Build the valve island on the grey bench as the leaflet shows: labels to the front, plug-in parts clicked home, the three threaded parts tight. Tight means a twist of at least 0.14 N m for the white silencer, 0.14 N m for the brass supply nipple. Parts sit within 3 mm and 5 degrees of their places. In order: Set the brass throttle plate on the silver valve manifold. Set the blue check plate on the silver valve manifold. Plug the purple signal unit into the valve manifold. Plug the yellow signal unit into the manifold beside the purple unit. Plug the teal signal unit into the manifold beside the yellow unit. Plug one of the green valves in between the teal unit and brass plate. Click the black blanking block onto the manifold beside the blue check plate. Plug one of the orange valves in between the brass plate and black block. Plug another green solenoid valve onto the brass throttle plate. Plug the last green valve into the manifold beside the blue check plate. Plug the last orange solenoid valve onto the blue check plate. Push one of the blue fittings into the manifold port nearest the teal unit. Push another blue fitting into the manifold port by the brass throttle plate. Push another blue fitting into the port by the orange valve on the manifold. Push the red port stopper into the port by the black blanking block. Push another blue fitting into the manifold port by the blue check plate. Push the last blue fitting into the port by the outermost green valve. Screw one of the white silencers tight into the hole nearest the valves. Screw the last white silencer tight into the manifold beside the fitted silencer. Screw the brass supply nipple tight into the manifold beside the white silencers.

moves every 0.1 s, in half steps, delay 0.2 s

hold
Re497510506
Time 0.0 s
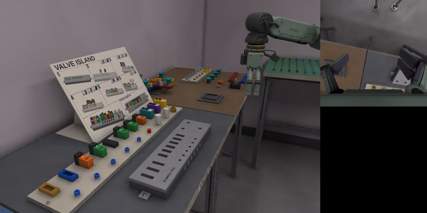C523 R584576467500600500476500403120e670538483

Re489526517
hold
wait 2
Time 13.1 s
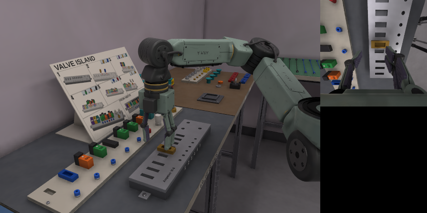C523 R491587396500600500589500455063e568538436

R396502464
R394506465
R399510466
R398512465
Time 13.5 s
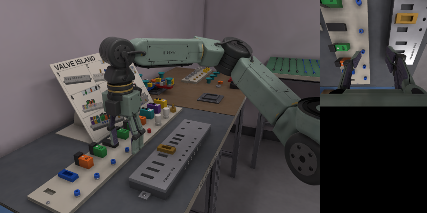C523 R468587388501600500589499455066e545537428

R405516468
R414518472
R427518476
R445518482
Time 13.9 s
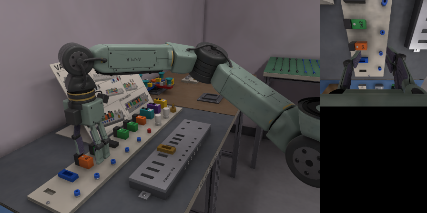C523 R450589381501600500589499455066e531539419

R464520488
R482520496
R493514499
hold
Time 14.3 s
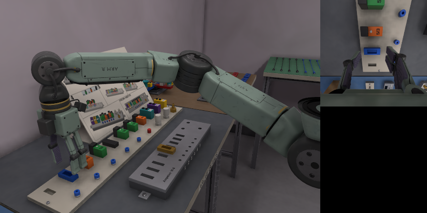C523 R437593377501600500589499455066e520543410

hold
hold
R500510500
R500520500
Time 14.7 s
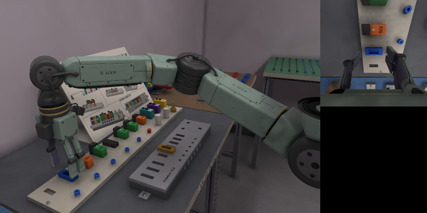C523 R436595377500600500589500455066e520544410

R500524500
R500520500500500500496
R500514500
R500508500
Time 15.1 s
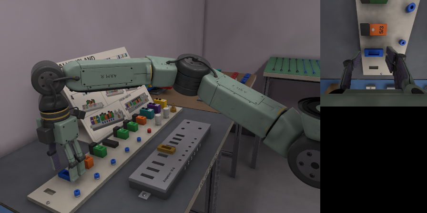C523 R436598377500600500589500455066e520545411

hold
hold
R500500500500500500480
hold
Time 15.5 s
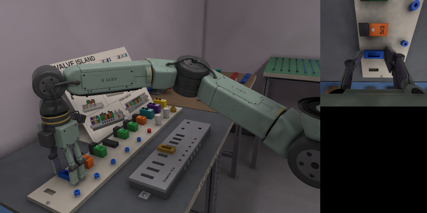C523 R436600377500600500589500455062e520546411

hold
hold
hold
hold
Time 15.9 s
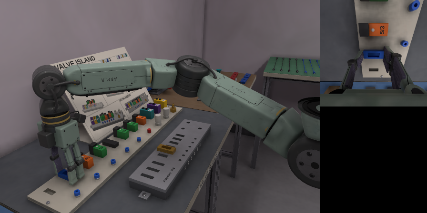C523 R436600377500600500589500455052e520546411

hold
hold
hold
hold
